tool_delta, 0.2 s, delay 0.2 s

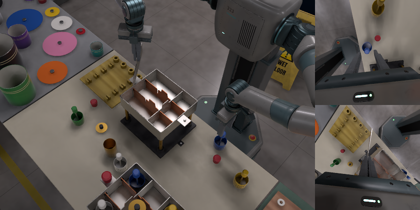R -81 1003 945, 0 100 1, 99 0 -15, 1. L 289 1157 682, 0 100 -1, -71 -1 -70, 50. Base. Camera 2111, 0 82 57, 100 -1 0

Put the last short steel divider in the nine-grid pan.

R434551503499499543499 L500500500500500500500 B500500500
